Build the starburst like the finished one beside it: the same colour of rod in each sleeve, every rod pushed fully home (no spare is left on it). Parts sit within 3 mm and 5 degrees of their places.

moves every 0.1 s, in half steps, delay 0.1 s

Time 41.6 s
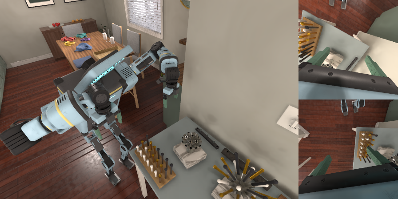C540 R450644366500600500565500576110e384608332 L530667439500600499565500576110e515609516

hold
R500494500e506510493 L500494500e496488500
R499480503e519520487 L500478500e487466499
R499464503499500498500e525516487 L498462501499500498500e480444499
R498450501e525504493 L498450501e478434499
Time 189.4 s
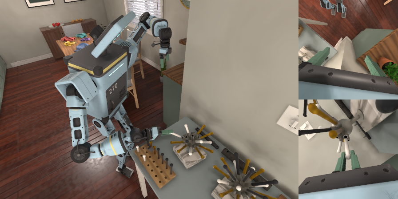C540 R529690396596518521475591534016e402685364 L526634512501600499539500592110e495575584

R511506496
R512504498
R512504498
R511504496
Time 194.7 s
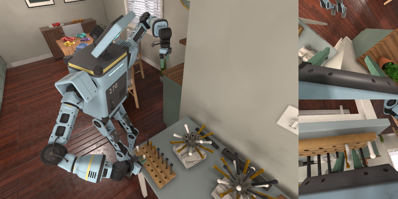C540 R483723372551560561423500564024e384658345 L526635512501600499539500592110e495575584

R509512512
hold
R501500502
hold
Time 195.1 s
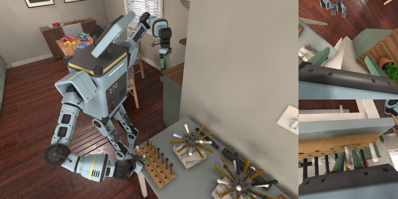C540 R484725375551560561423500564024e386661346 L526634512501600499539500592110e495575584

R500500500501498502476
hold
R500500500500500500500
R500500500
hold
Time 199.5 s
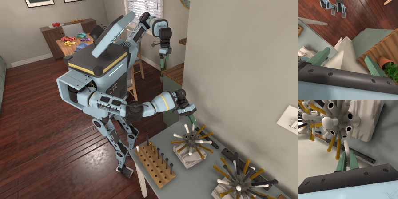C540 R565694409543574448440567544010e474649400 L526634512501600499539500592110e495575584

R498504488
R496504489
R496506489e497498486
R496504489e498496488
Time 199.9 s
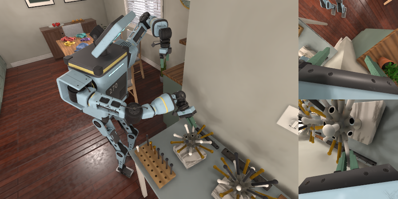C540 R565695406543574448439567544010e474649398 L526634512501600499539500592110e495575584

R498506490
hold
hold
hold
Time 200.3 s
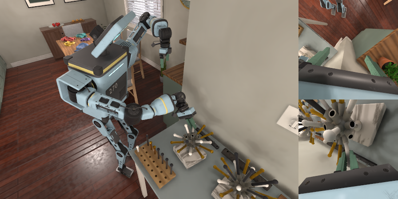C540 R564695405543573447440567544010e473649397 L525634512501600499539500592110e495575584

R499504492
R496508482
R494508479
R496508482
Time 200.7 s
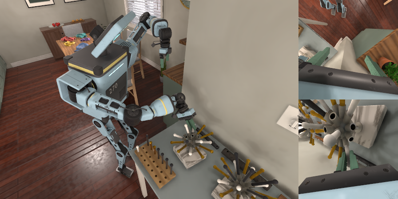C540 R563696403543573447439567544010e473649395 L526635512501600499539500592110e495575584

R498506490
R499504492
hold
hold
R499504492500502500513
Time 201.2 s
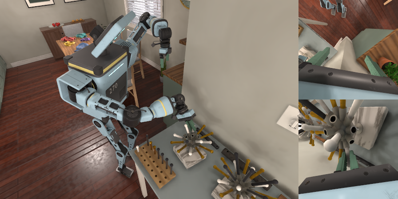C540 R563697402543573448439567543010e472650393 L526635513501600499539500592110e495575584

hold
hold
hold
R499496503
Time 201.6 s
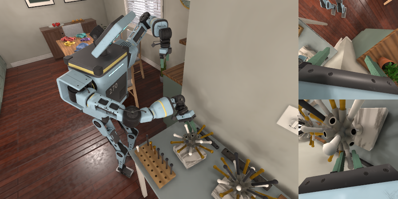C540 R563697400543573447440567544023e472650393 L526635512501600499539500592110e495575584

R491484512
R482468521
R473454531502498499500
R465446538506496498500
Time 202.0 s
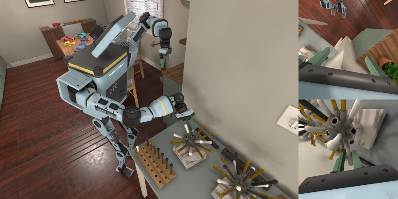C540 R561694403543573447440567544023e472649392 L526634512501600499539500592110e495575584

R452440537511492496500
R440436528518488491500
R433444508524486489500e455498418
R429456488528484490500
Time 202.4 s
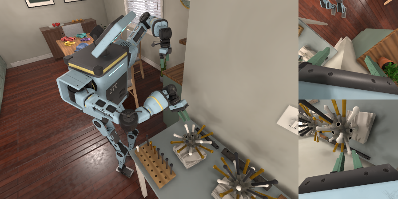C540 R551680411549575457440566546023e468648383 L526634512501600499539500592110e495575584

R428470471531484491500
R430482462533484490500
R433492452535484491500
R434500443535486491500
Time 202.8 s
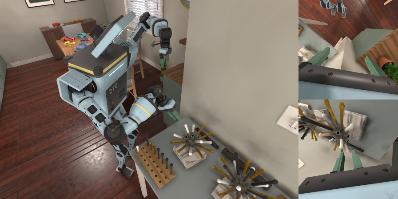C540 R533673404560578484439558553023e446652358 L526635512501600499539500592110e495575584

R439510437535488491500
R442518434536488493500
R445526433536488493500
R450532429536490493500
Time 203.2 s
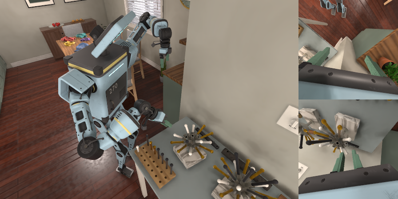C540 R521675393565576507437548561023e425654347 L526634512501600499539500592110e495575584

R457540429536494493500
R460548427537496495500
R465558428538498494500
R474564429538500493500
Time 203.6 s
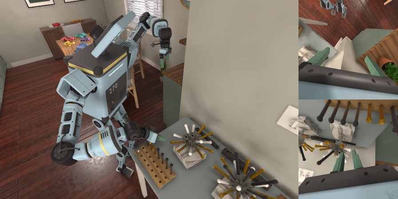C540 R511684377567568531435533568023e400651341 L526634512501600499539500592110e495575584

R484572433536502493500
R491578440534504494500
R501584451534504494500e510562528
R510588462531504493500e528570535
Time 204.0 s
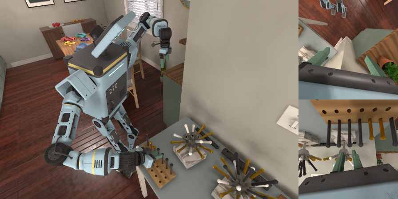C540 R507699362570554546437516576023e393657344 L526634512501600499539500592110e495575584

R518576479526506495500
R520564491520506497500
R521540499514504497500
R514524503508504497500
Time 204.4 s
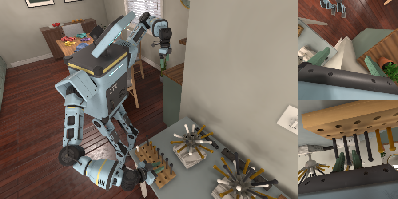C540 R510715356574541554441502580023e400671351 L526634512501600499539500592110e495575584

R508508504
hold
hold
hold
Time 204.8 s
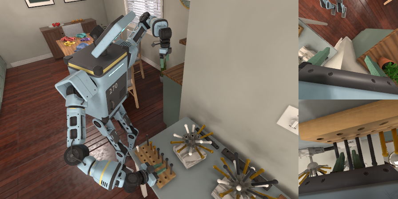C540 R512718357576538554442501581023e402674354 L526634512501600499539500592110e495575584

hold
R513504506
R524508514
R527512520
R523514517
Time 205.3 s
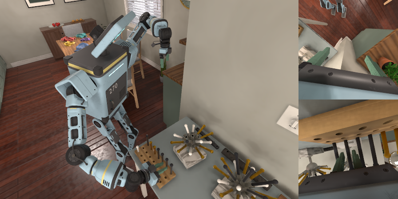C540 R514719358575538554442501581023e404675355 L526634512501600499539500592110e495575584

R519508512
R514504508
hold
hold
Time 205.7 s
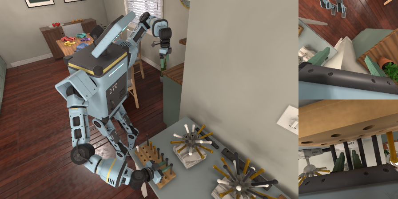C540 R519721361576538554442501581023e408677357 L526634512501600499539500592110e495575584

R500500500500502500476
hold
hold
hold
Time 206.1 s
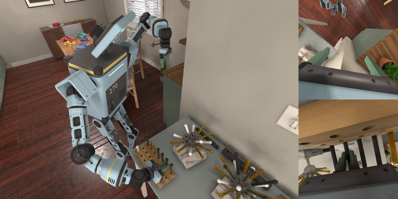C540 R519721362576538553443501582011e408677357 L526634512501600499539500592110e495575584

hold
hold
R500484500
R498464501
R498452501e485474478
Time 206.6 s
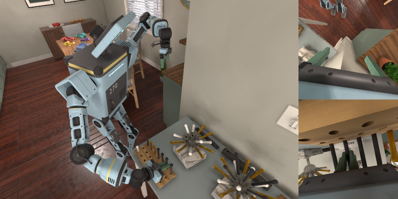C540 R519719361576538553443501582010e408676356 L526635512501600499539500592110e495575584

R501448502e489470476
R503432503
R504420505
R510408509503502503500
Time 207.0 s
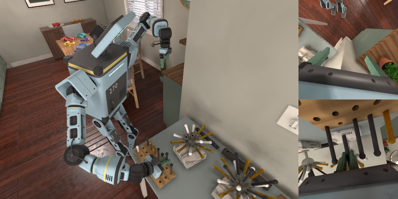C540 R519704362576538553443501582010e404668350 L526634512501600499539500592110e495575584

R514398514504504505500
R518396519504506505500e504444471
R523400521505506507500
R529402528504508511500
